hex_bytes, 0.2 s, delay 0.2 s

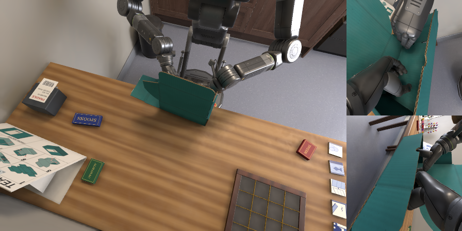R -12 735 435, -35 74 -58, 85 -2 -53, 13, tips 14 27 124, 15 66 126, 7 44 71, -10 40 63, -21 39 58. L 111 753 396, 0 100 0, 95 0 30, 34, tips 16 -20 124, 21 -67 125, 4 -71 125, -13 -73 122, -27 -75 109. Base. Camera 1590, 1 91 41, 100 -1 0

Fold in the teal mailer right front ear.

7CF7D67057E78E1886CD27FC7E180180281E80280A7FD80D8008008008008008008027FC7FD800800800A5A800800800800800800800800800800800800800800800800800800
